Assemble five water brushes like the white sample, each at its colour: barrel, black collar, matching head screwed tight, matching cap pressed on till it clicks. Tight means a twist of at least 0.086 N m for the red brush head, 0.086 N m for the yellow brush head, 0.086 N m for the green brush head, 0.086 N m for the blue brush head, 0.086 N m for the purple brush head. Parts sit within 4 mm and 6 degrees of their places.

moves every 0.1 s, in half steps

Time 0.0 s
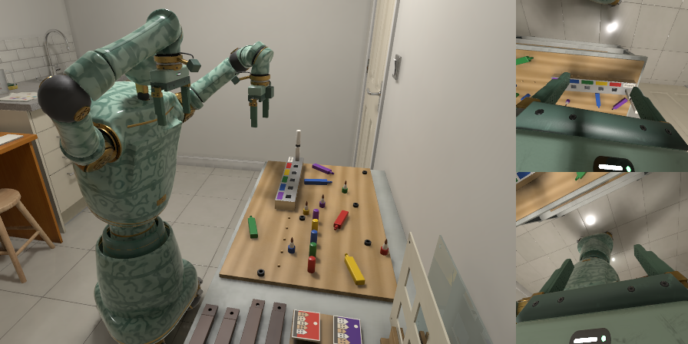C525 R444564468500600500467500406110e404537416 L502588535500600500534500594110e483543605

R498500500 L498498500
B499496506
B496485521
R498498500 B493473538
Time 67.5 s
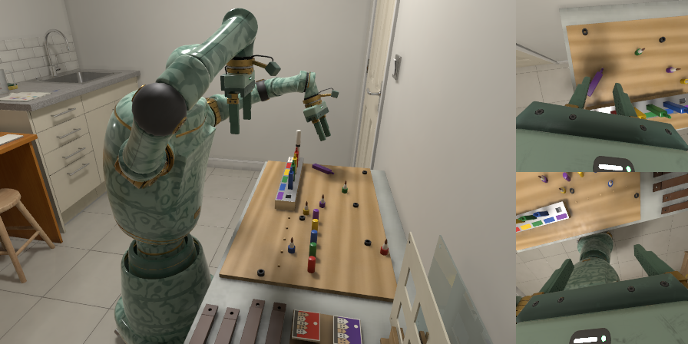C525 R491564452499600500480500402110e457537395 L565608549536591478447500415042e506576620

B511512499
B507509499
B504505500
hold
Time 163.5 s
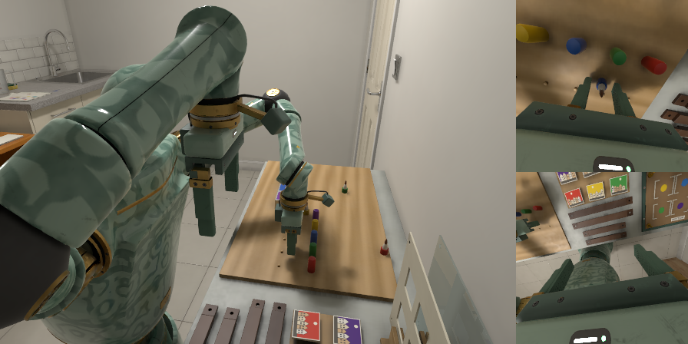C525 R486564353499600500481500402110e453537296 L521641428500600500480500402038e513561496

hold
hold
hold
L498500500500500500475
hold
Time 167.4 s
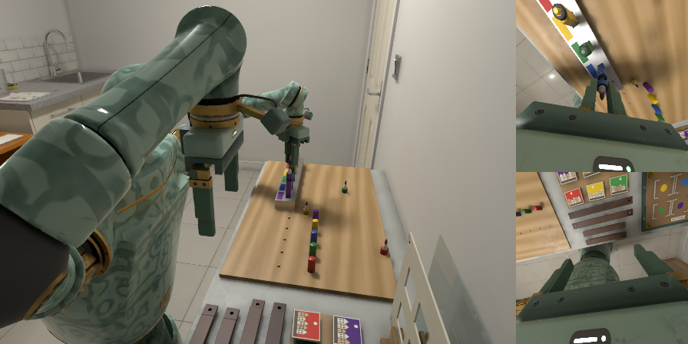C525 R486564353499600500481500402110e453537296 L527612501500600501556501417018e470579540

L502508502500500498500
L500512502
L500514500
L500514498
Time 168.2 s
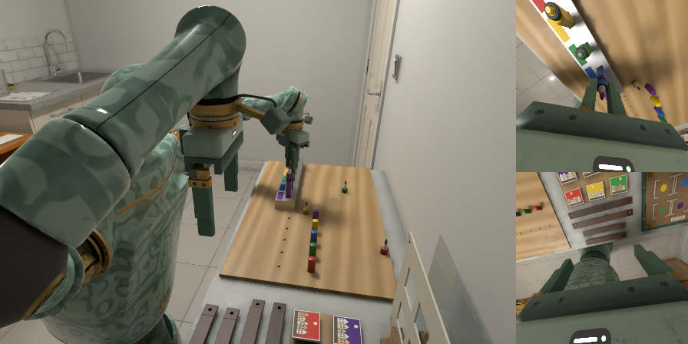C525 R486564353500600500481500402110e453537296 L527616501501600501551500414018e469581540

L498504500500582500500
L498504502500600500500
L498504502500604500500
L498504502500604500500
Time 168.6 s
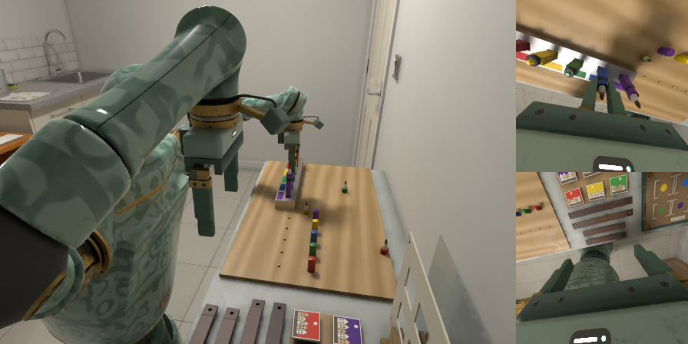C525 R486564353500600500481500402110e453537296 L527616501501600500480500402018e469582540

L500504500500604500500
L500504500502604500500
L498504502502606500500
L498504502500606500500
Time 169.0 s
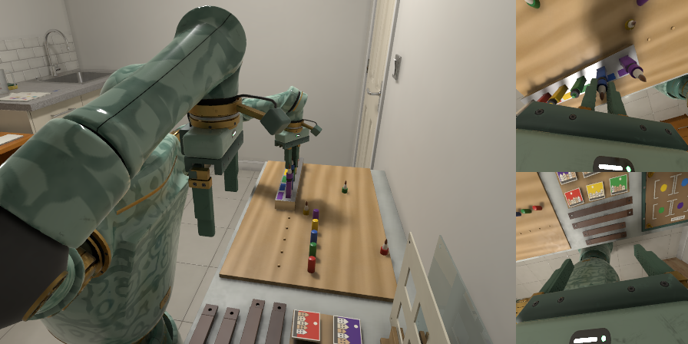C525 R486564353500600500481500402110e453537296 L527616501500600499417500445018e469582540

L500504502500596500500
L500504502502560500500
L498504502502524500500
hold
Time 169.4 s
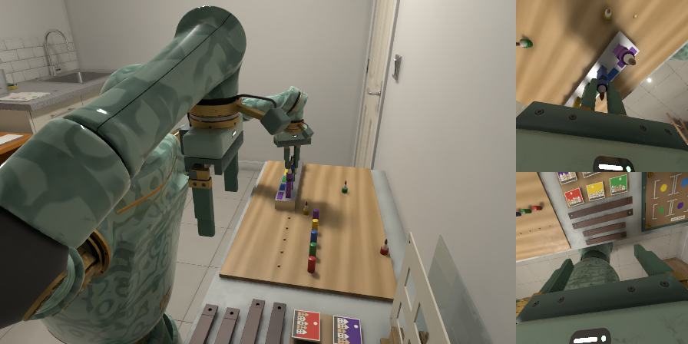C525 R486564353500600500481500402110e453537296 L527616501500600500402500478018e469582540

hold
L500504500500500500512
hold
hold
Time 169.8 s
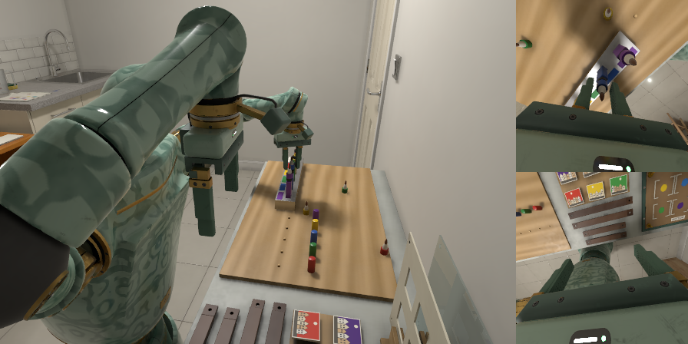C525 R486564353499600500481500402110e453537296 L527617501500600500402500478030e469582540

hold
L498498500500492500500
L498498500500454500500
L500498500500412500500
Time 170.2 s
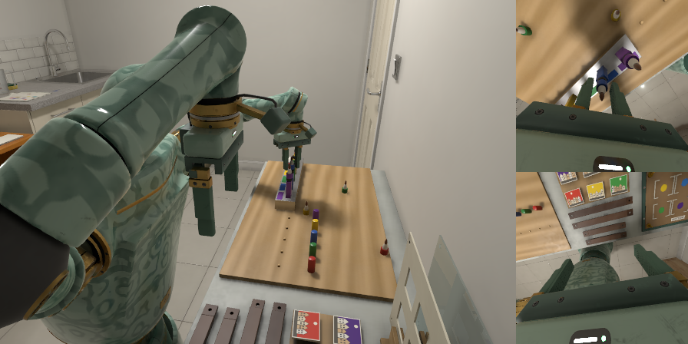C525 R486564353500600500481500402110e453537296 L527617501500600500410500456030e469582540

L500498500498394500500
L500498500498390500500
L498498502500388502500
L498498500500388502500
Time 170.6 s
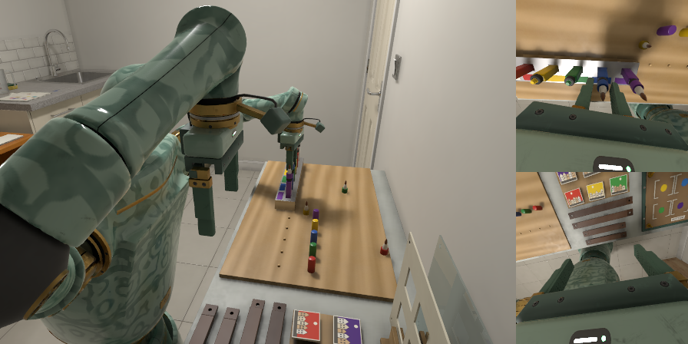C525 R486564353500600500481500402110e453537296 L527616501500600500472500404030e469582540

L500498500500390500500
L500500500500390500500
L498500500500390500500
L498498500500390500500
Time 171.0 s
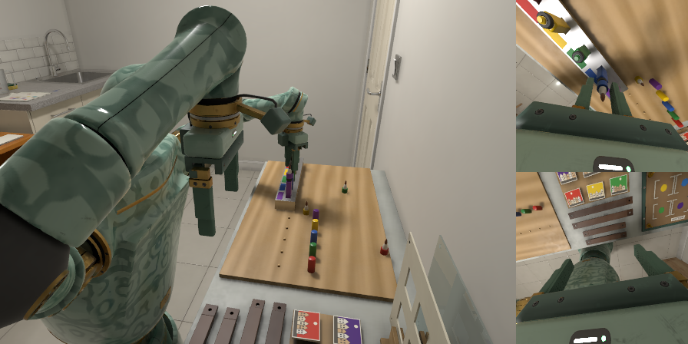C525 R486564353499600500481500402110e453537296 L527616501500600500552500415030e469582540

L498498500498390500500
L500498500498388500500
L500498500500388500500
L498498500500390502500
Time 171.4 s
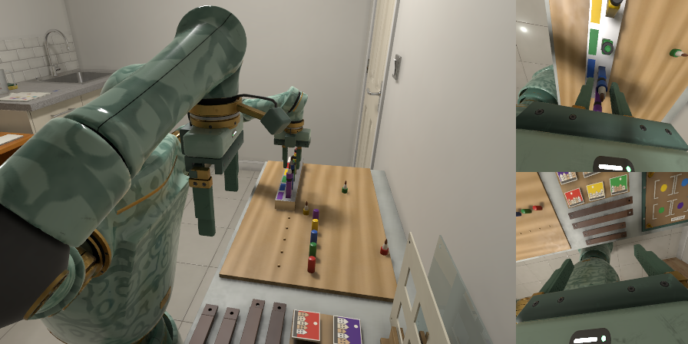C525 R486564353499600500481500402110e453537296 L527616501500600501598500482030e470582540

L498500500500390502500
L498500500500390500500
L500498500500390500500
L500498500498390500500
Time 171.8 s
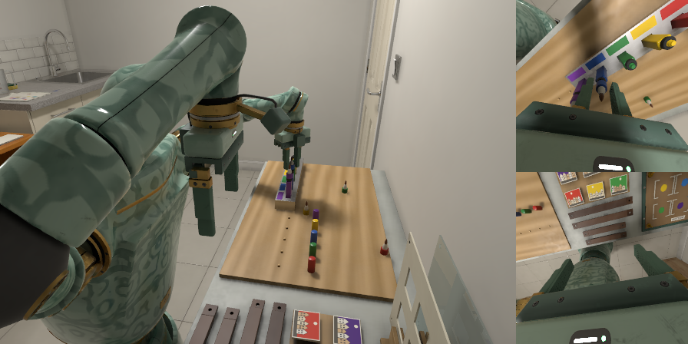C525 R486564353500600500481500402110e453537296 L527616501500600501580500560030e470582540

L498498500498390500500
L498498500500390500500
L498498500500390500500
L500498500498390500500
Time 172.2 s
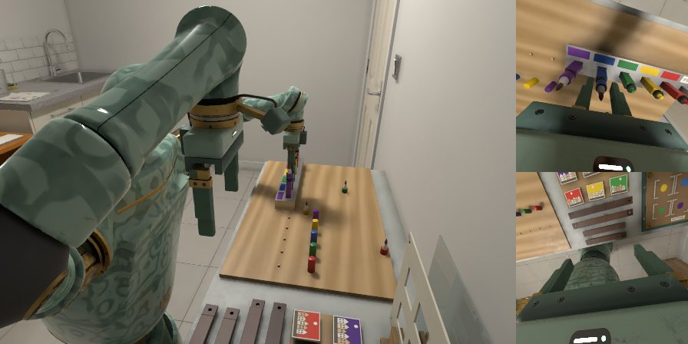C525 R486564353499600500481500402110e453537296 L527616501500600500509500600030e470582540

L500500500498388500500
L498500500500388502500
L498498498500390502500
L500498500500398500500
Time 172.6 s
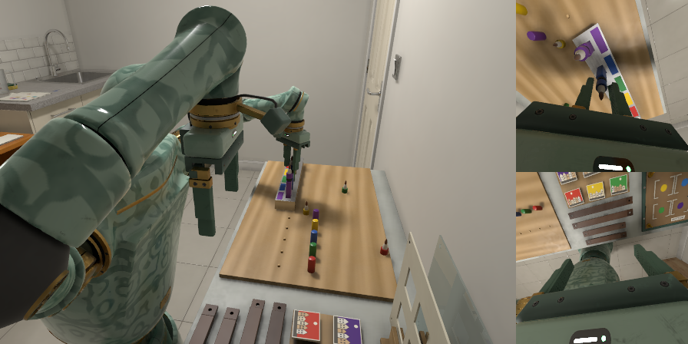C525 R486564353499600500481500402110e453537296 L527616501499600500433499574030e470582540

L500498500500436498500
L498498500500476500500
hold
hold
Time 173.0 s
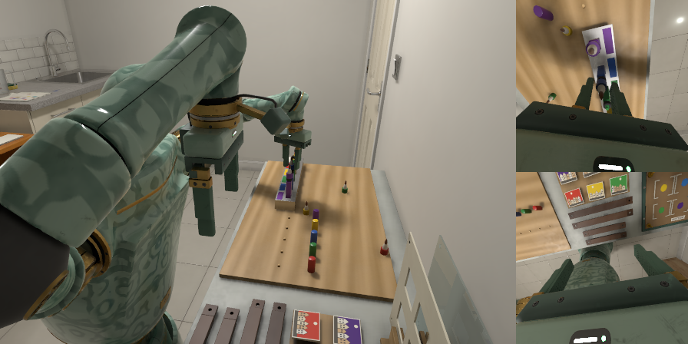C525 R486564353499600500481500402110e453537296 L527616501499600500420499560030e470582540

L500500500500502498483
hold
L498500500500500500500
hold
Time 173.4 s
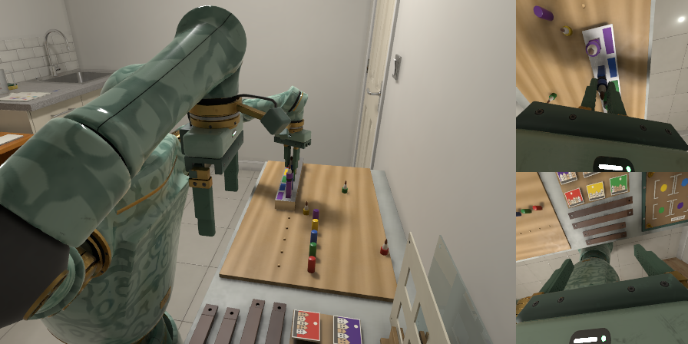C525 R486564353500600500481500402110e453537296 L527616501500600500420500560018e470582540

L500498500500508500500
L498498500500546500494
L498500500500588500500
L498500500500606500500e500496500
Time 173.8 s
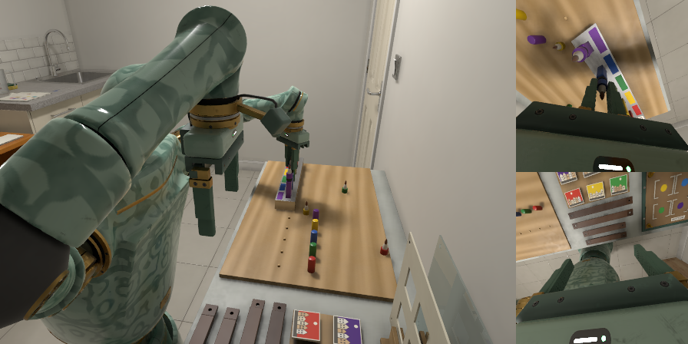C525 R486564353499600500481500402110e453537296 L527616501500600500453500588018e470582540

L500500500500610500500
L500500500500612500500
L498500500500612500500
L498500500502610500500
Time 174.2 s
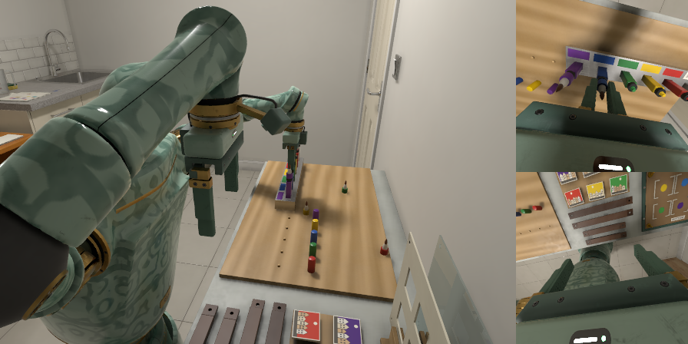C525 R486564353499600500481500402110e453536296 L527616501499600500525500597018e470582540

L498500500502610500500
L498500500500610500500
L500500500500612500500
L500500500500610498500
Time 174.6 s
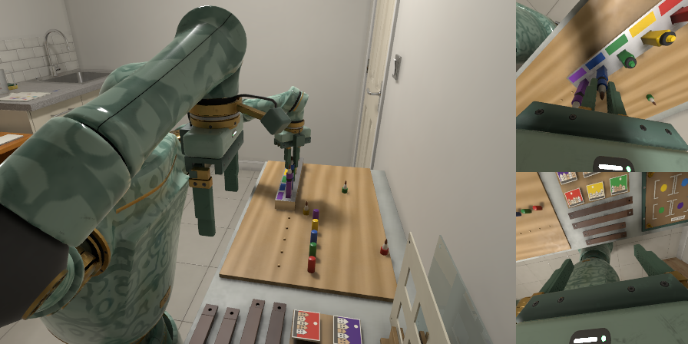C525 R486564353500600500481500402110e453536296 L527616501499600500593500537018e470582540

L498500500502610498500
L498500502502610498500
L500500502502610500500
L500500500500610500500
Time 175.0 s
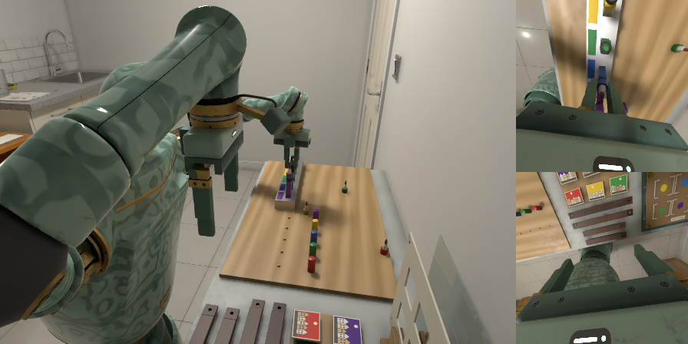C525 R486564353500600500481500402110e453536296 L527616501500600500590500457018e470583540

L500500500500610500500
L498500500500610498500
L498500500500610498500
L500500500502610500500
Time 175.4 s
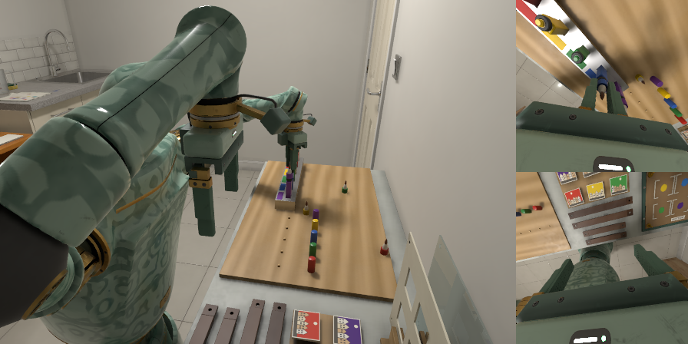C525 R486564353499600500481500402110e453536296 L527616501500600500529500404018e469583540

L500500500502612500500
L500500500500612500500
L498500500500610498500
L498500500500610498500
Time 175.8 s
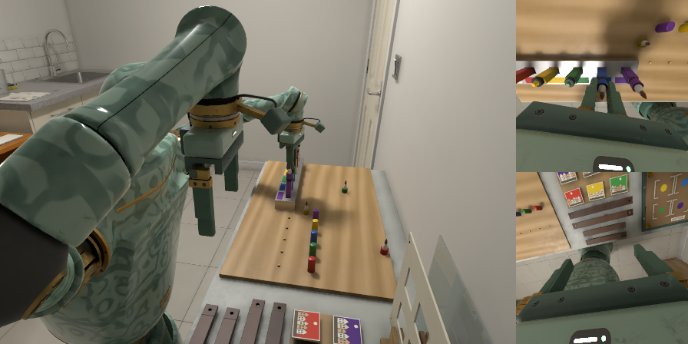C525 R486564353499600500481500402110e453536296 L527616501500600500449500414018e470583540

L500500500500612500500
L500500500502612500500
L498500500502602498500e500502502
L498500502500562498500e500500502
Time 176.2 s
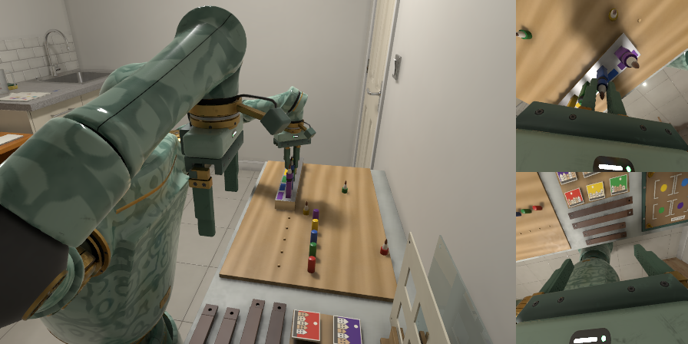C525 R486564353499600500481500402110e453536296 L527616501500600500403500474018e470583540

L500500502500524500500e500500502
Le502498500
hold
hold
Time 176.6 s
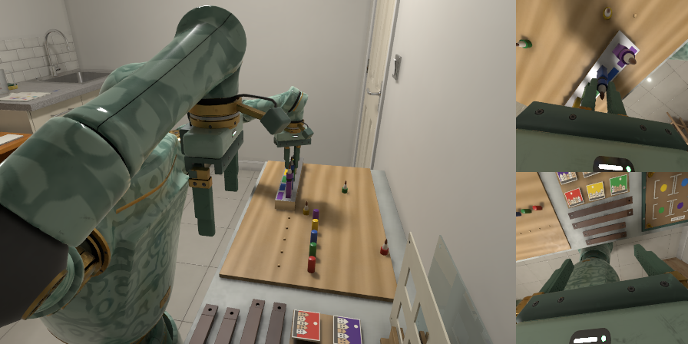C525 R486564353500600500481500402110e453536296 L527616501500600499402500479018e470583540

L500500500500498500512
hold
hold
hold
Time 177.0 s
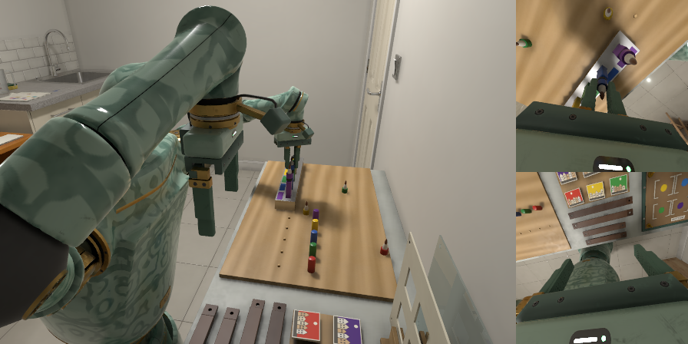C525 R486564353499600500481500402110e453536296 L527616501500600499402499478028e470583540

hold
L498498500
L498498500500494500500
L498498500500454500500
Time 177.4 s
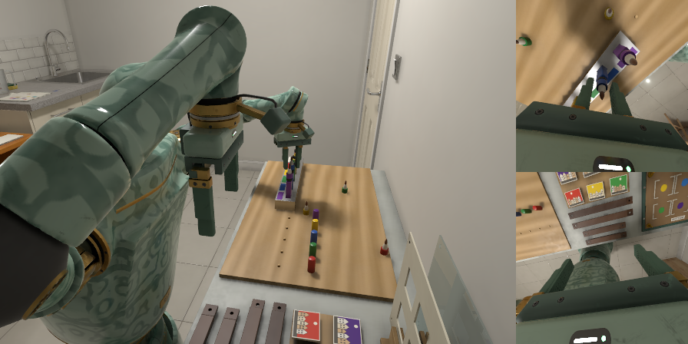C525 R486564353499600500481500402110e453536296 L527616501500600499403499476030e470583540

L500500500500412500500
L500500500500394500500
L498498500500392500500
L498498500500388500500
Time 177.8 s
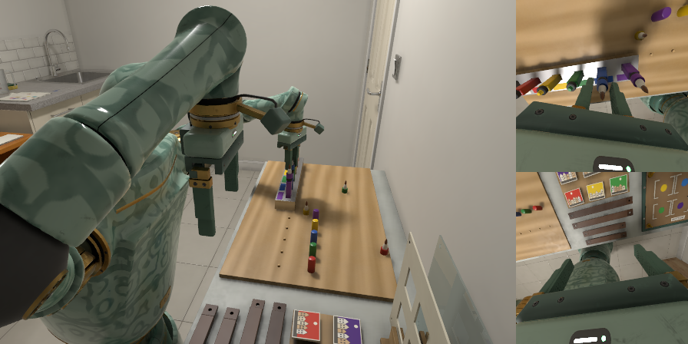C525 R486564353499600500481500402110e453536296 L527616501500600500453500412030e470583540

L500498500500388500500
L500500500500390500500
L498500500498390500500
L498498500498390500500
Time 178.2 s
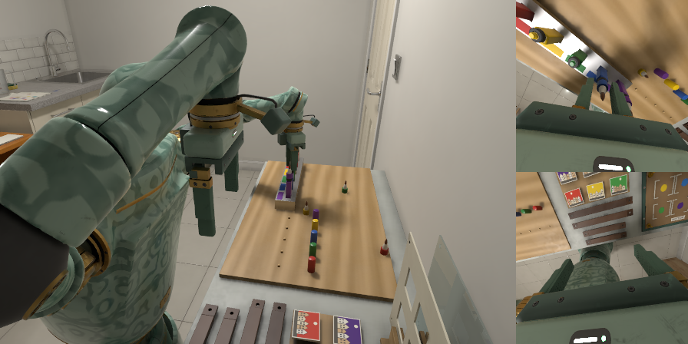C525 R486564353499600500481500402110e453536296 L527616501500600500534499406030e470583540

L498498500500390500500
L500500500500390500500
L500500500500390500500
L498498500500390500500
